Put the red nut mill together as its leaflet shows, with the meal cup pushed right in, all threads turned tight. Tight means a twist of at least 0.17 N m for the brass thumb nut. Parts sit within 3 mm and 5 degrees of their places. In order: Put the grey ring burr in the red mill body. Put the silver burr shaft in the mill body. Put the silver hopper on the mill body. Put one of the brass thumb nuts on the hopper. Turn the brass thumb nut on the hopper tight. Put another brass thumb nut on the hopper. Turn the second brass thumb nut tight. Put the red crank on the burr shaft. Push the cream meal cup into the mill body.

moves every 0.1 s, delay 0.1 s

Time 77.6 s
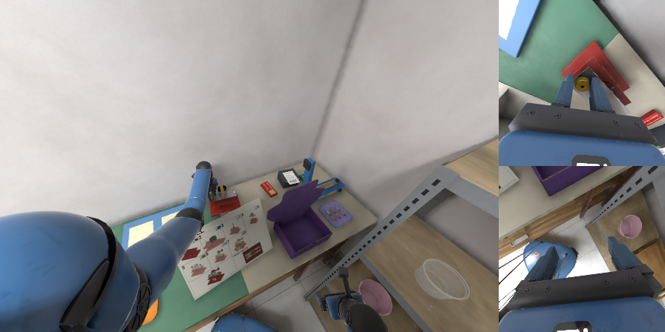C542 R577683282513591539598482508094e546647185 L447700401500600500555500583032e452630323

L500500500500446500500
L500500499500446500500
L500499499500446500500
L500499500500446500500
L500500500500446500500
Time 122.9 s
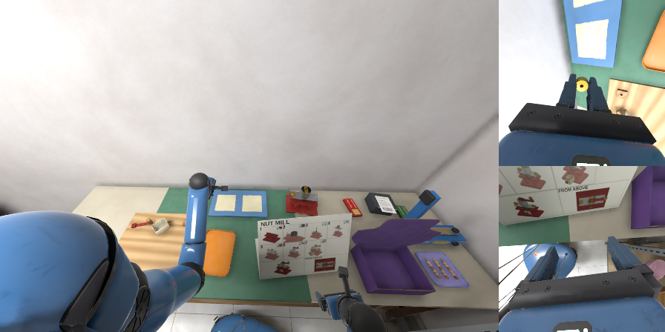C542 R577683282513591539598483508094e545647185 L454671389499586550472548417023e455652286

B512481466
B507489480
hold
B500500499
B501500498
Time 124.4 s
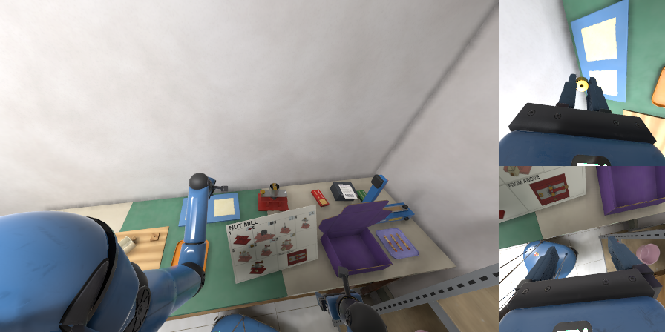C542 R577683282513591539598482508094e546647185 L454671389499586550472548417023e456652286

B505492486
B506492486
B506492485
B506491484
B505491484
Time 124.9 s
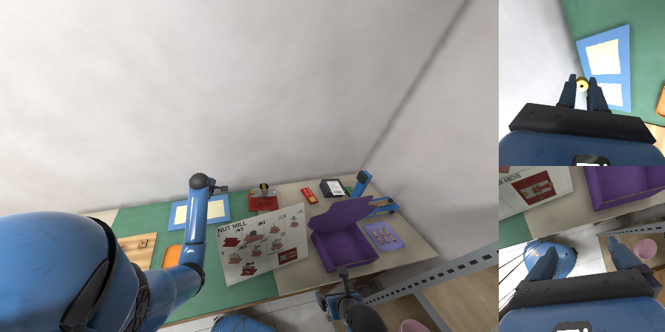C542 R577683282513591539598482508094e546647185 L454671389499586550472548417023e456652286

B506491484
B506491485
B506491485
B505491485
B505492485
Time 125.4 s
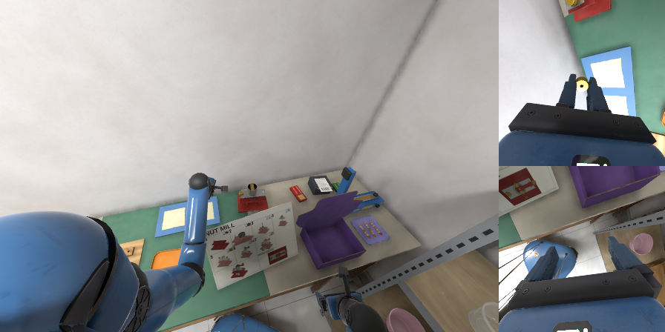C542 R577683282513591539598483508094e545647185 L454671389499586550472548417023e454652286

B505492486
B506492486
B505493487
B504493488
B504494489
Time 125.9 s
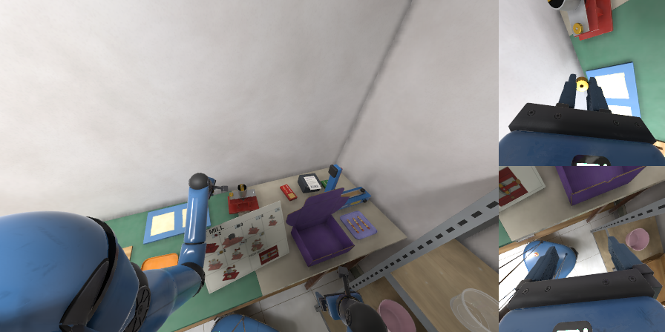C542 R577683282513591539598483508094e546647185 L454671389499586550472548417023e455652286

B504494490
B503495491
B503495492
B503497494
B502497495
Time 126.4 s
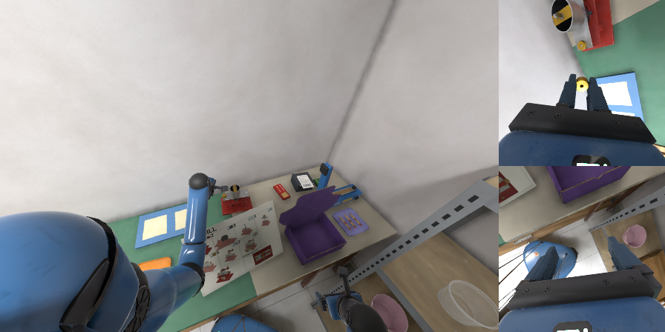C542 R577683282513591539598483508094e546647185 L454670389499586550472548417023e455652286

B501498496
B501498497
hold
hold
hold
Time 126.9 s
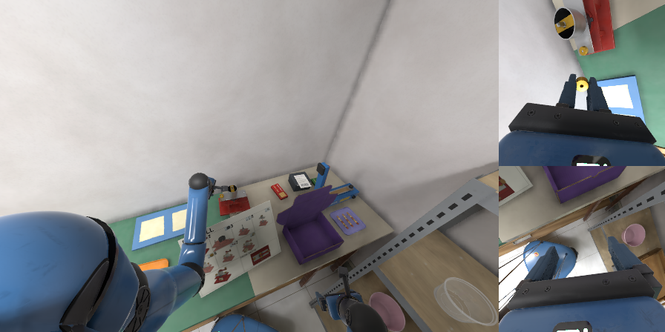C542 R577683282513591539598483508094e546647185 L454671389499586550472548417023e455652286

hold
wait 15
B503495498
B510483492
B518470487
B523461483
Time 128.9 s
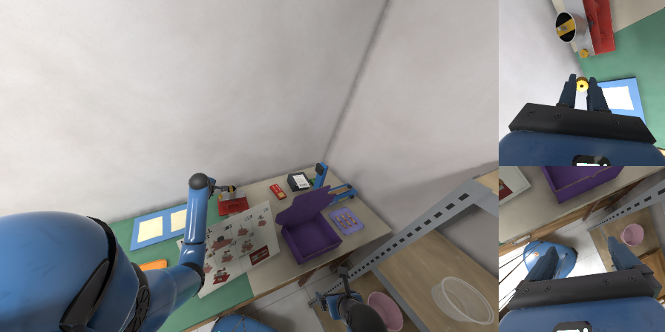C542 R579682283514591539598482508094e552647186 L456671389500586551472549417023e462652288

B523460482
B520465485
B513477490
hold
hold
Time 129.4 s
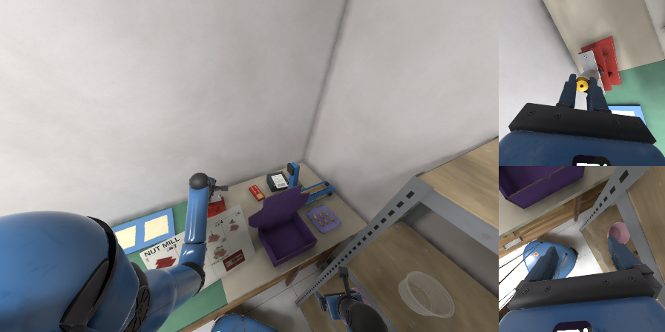C542 R575684282512592538598484508094e541647184 L452670388498587550471547417023e451652285

hold
hold
hold
hold
hold
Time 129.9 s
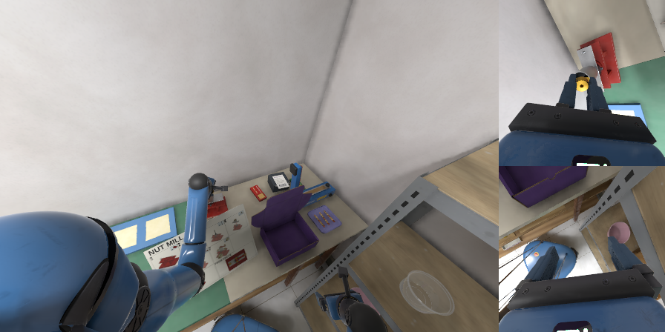C542 R578682282513591539598482508094e548647185 L455671389500586551472548417023e458652286

hold
hold
hold
L499503504497491495500 B500500500
L504507509493482490500
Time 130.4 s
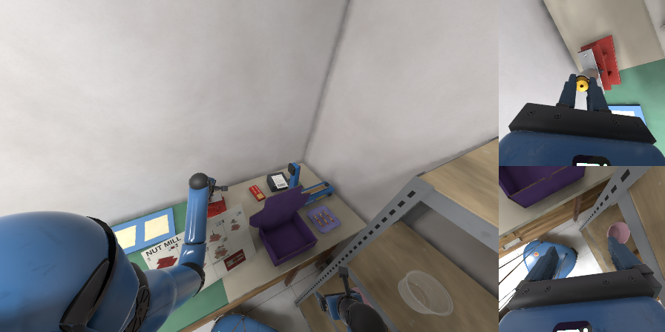C542 R578683282513591539598482508094e547647186 L455671389500587550474548416023e457652288

L506510512491475488500
L505511514489469486500
L503511514489467486500
L501511513489466487500
L501511513489465489500
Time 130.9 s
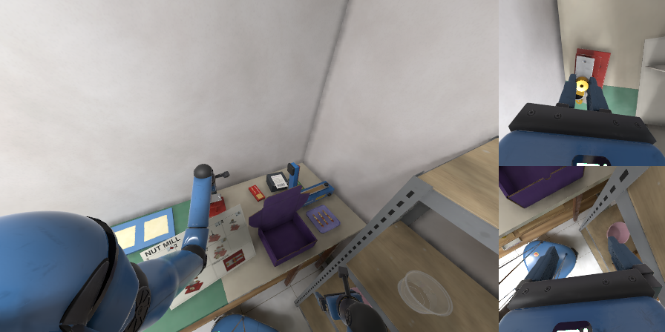C542 R577683282513591539598483508094e545647185 L455677396499595532532531410023e455645302

L502511513489465491500
L503512511489465492500
L503514509489464494500
L502516507488464496500
L501518505489466497500
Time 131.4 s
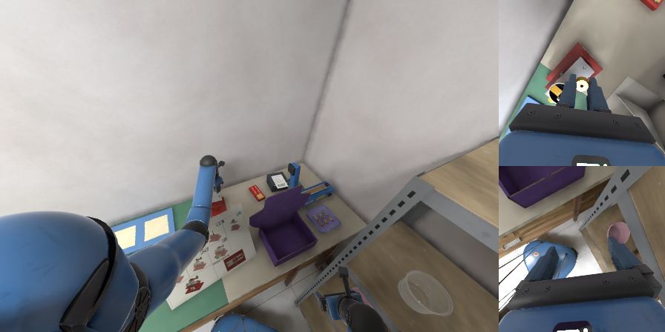C542 R577683282513591539598483508094e546647185 L457683402500599512582507443023e456637315

L500519502493475498500
L500518500496486499500
L500511500499494500500
hold
hold
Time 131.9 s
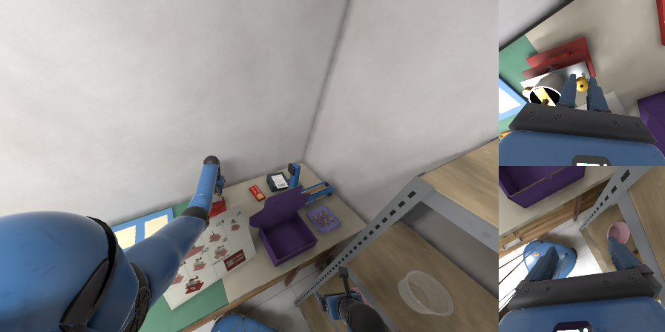C542 R577683282513591539598482508094e546647185 L457693403501600500598499479023e457629323

hold
hold
hold
hold
hold
